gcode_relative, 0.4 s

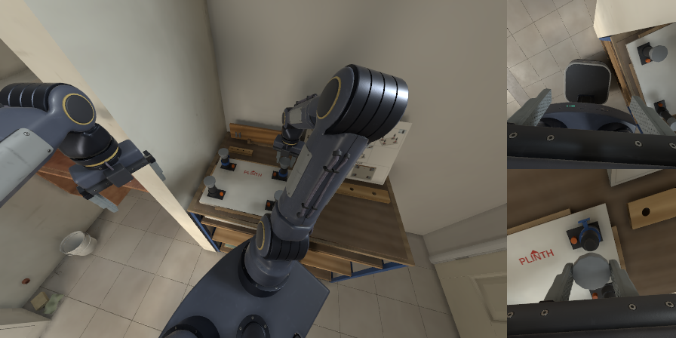R 249 -492 169, 0 0 -100, -95 -30 0, 48. L 377 -15 366, 0 0 -100, 0 -100 0, 110. Base. Head -46 52. Camera 24 -56 727, 42 -44 -79, -73 -69 0

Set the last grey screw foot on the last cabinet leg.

T1 G91 G1 X3.8 Y-10.4 Z-1.4 A0.0 B0.0 C0.0 S42.4
